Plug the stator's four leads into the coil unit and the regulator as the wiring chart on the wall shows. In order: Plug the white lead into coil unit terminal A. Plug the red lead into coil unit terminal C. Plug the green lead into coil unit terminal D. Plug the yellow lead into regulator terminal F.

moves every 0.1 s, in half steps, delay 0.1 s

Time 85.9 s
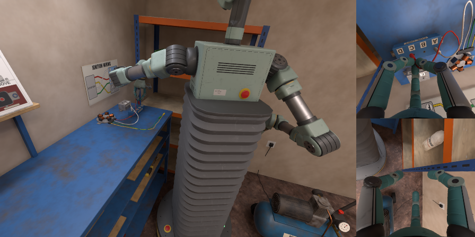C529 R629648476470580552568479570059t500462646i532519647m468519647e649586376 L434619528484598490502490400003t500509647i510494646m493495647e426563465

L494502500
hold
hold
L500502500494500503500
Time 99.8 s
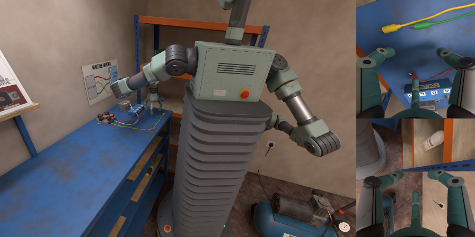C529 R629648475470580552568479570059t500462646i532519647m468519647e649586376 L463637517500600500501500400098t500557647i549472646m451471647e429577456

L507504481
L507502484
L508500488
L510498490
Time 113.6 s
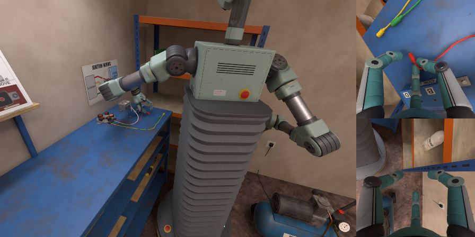C529 R628648475470580552568479570059t500462646i532519647m468519647e649586376 L451636513541591508471521407023t500510646i533481646m491495647e421573440

L501496499
hold
Li492505501
Li485509501
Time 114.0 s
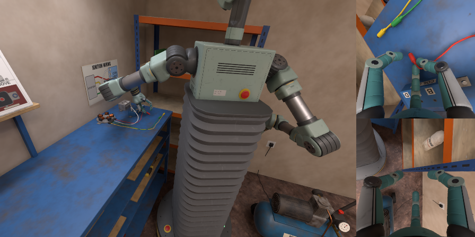C529 R629648475470580552568479570059t500462646i532519647m468519647e650586376 L451636513541591508471521407023t500510646i533481646m491495647e421573439

Li485509501
Li488507500
Li493504499
hold
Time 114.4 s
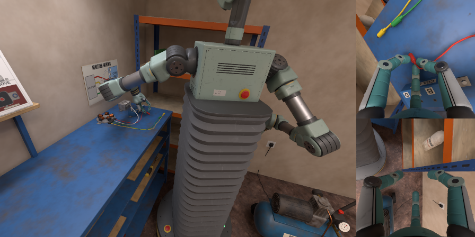C529 R629648475470580552568479570059t500462646i532519647m468519647e650586376 L451636513541591508471521407011t500510646i517490647m491495647e421573439

hold
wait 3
L499474501496494510500i496503500
L495450506492486523500
L485422519486478539500i496503500
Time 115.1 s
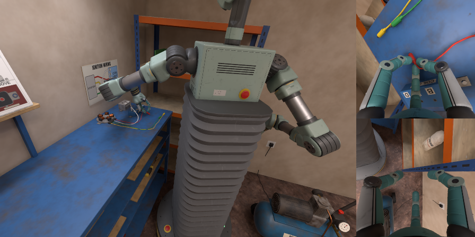C529 R629648475470580552568479570059t500462646i532519647m468519647e649586376 L451636513541591507471521407008t500510646i514492647m491495647e421573439

L477410533480472550500t500497499i496502498m505502498
L463410551478470559500t500490495i489506493m513507492
L451420561476468563500t500485492i483509489m519511487
L435442563478466564500t500490495i489506493m514509491
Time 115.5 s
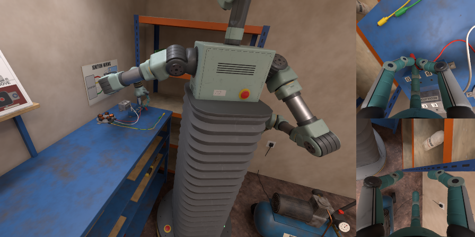C529 R629648475470580553568479570059t500462646i532519647m468519647e649586376 L447625517520598503479507402002t500508646i509495645m493495646e419566447

L425464556479468563500t500494497i494503497m510506494
L429490543483472553500t500496498i498501499m507504496
L443508531487480540500e534506560
L464512518i496502498m508505496e526512536
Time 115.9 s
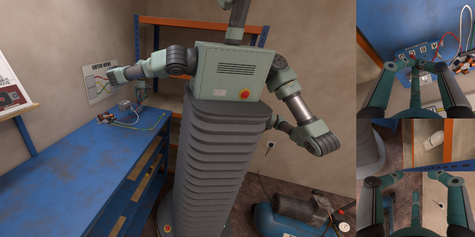C529 R629648476470580552568479570059t500462646i532519647m468519647e649586376 L436619526489599492496492400001t500508646i508495645m493495646e424561463

L480508509496494513500i497501499m506504497
Lt500497499i498501499
hold
Li499501499m505503497
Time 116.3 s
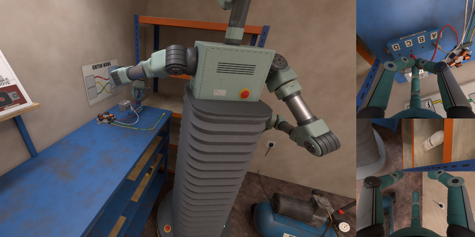C529 R629648475470580552568479570059t500462646i532519647m468519647e649586376 L431620528479597488502488401002t500508646i509495645m493495647e427563467

Lt500497499
Lm505503498
Lt500498499i499500500m504503498
Lt500499499i500500501m503502498
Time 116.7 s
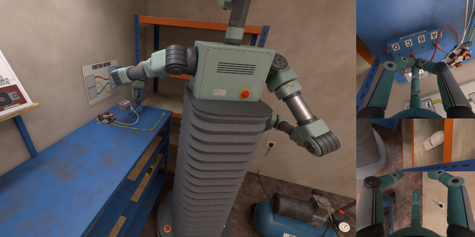C529 R629648475470580552568479570059t500462646i532519647m468519647e649586376 L431621528479597488502488401002t500508646i509495645m493495647e427563467

L501502499496500499500
L501506499491500497500
L503510500489500497500m502502499
L503510500489500497500t500499500
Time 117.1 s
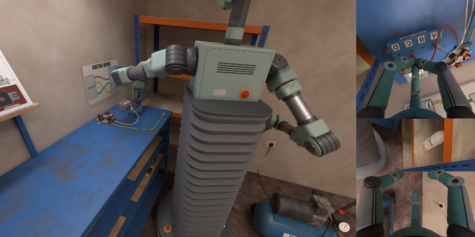C529 R629648475470580553568479570059t500462646i532519647m468519647e649586376 L431621528479597486502487401003t500509646i510495646m493495647e427563468

L500506500490500499500
L501502499
hold
hold
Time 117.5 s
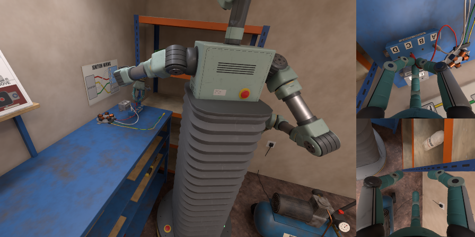C529 R629648476470580552568479570059t500462646i532519647m468519647e649586376 L431623528481596481502481402003t500509647i510495646m492495647e429563471

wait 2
L501498499
L500500500
L501502499
L500504497
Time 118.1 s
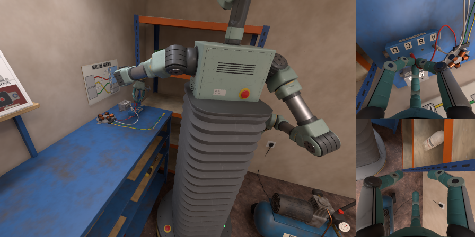C529 R629648475470580552568479570059t500462646i532519647m468519647e649586376 L431623528481596480502480402003t500509647i510495646m493495647e429563471

L500504497
L500504497
L503504497
L504506498
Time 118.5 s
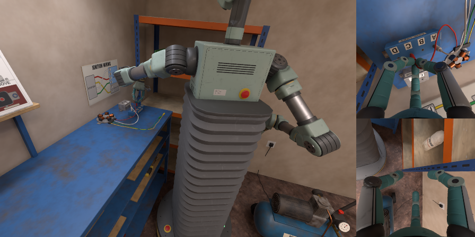C529 R629648475470580552568479570059t500462646i532519647m468519647e649586376 L431624528481596480502480402003t500509647i510495646m493495647e430564471

L503506500
hold
L499506499
L500506497i500499500
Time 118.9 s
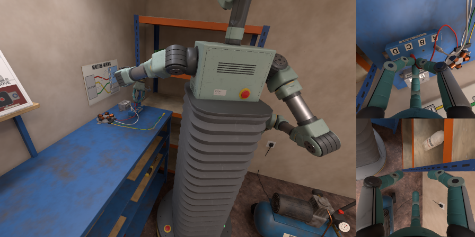C529 R629648475470580553568479570059t500462646i532519647m468519647e649586376 L431624528481596480502481402003t500509647i510495646m493496647e430564471

hold
hold
hold
L498504496507500493500
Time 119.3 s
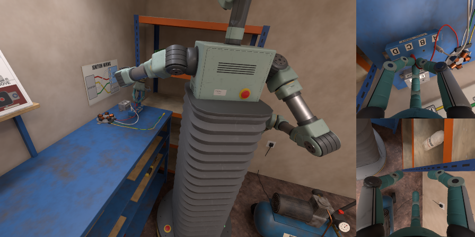C529 R629648475470580553568479570059t500462646i532519647m468519647e649586376 L431625528481596481502481402003t500509647i510495645m492496647e430565471

L497504494514500485500
L496504493522498480500
L494504492525498477500
L494504492526498475500
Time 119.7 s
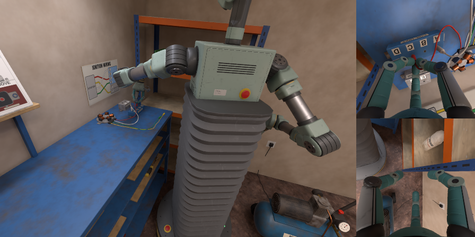C529 R629648476470580552568479570059t500462646i532519647m468519647e649586376 L431625528486598485502485401003t500509647i510495645m492496647e428565468

L494504492525498477500
L497504494518500481500
L498504496511500488500
hold
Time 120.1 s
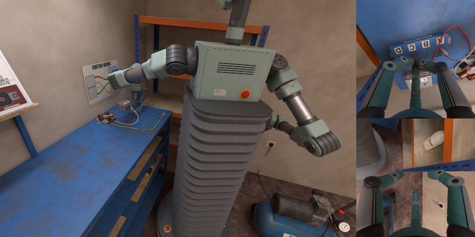C529 R629648475470580553568479570059t500462646i532519647m468519647e649586376 L431625528497600498502498400003t500509647i510494646m493496646e424565460

hold
hold
hold
L501506499
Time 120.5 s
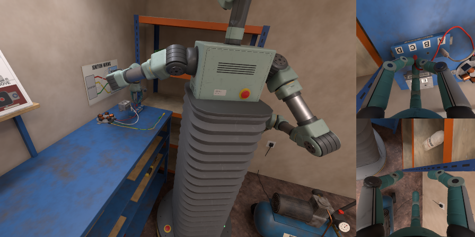C529 R629648475470580552568479570059t500462646i532519647m468519647e649586376 L431625528500600500502500400003t500509647i511494646m493496646e423566458

L503510497
L503514497
L503516497
hold
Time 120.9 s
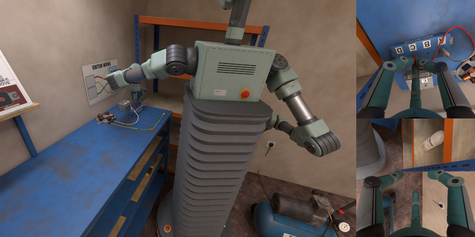C529 R629648475470580553568479570059t500462646i532519647m468519647e649586376 L431626528500600500502500400003t500509647i511494646m493496646e424566458

hold
hold
L503516497
L503518497
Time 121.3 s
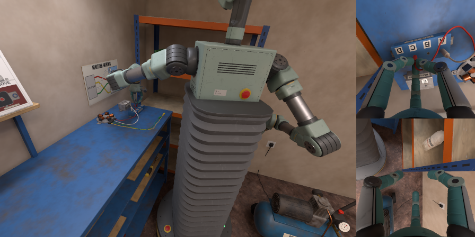C529 R629648475470580553568479570059t500462646i532519647m468519647e649586376 L431626528500600500502500400003t500509647i511494646m493496646e424566458

hold
L501518496
hold
Li498501500m502501500
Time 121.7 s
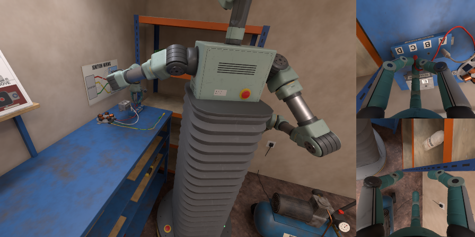C529 R629648475470580553568479570059t500462646i532519647m468519647e649586376 L431626528500600500501500400003t500509646i511494646m493496646e424566458

Lt500498499
Li498501499
hold
L501518493
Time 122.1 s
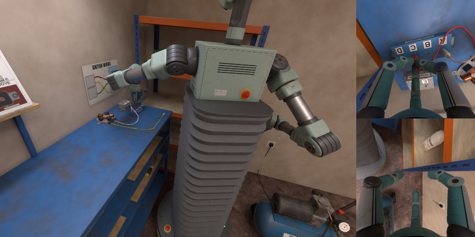C529 R629648475470580553568479570059t500462646i532519647m468519647e649586376 L431626528500600501501501400003t500508646i511494646m493496646e424566458

L501520493t500496499i496503498m505503498
L501522493t500494498i493504497m507504497
hold
hold
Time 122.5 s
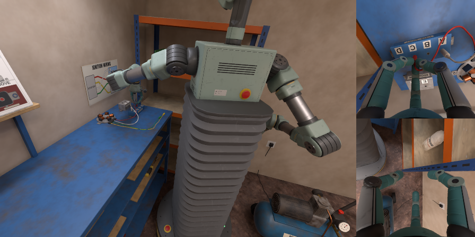C529 R629648475470580553568479570059t500462646i532519647m468519647e649586376 L430627528500600501502501400002t500508646i511494646m494496646e424566458

L501522496t500496498i495503498m505503498
Lt500497499i496502499m504503499
Lt500498499i497502499m503502499
hold
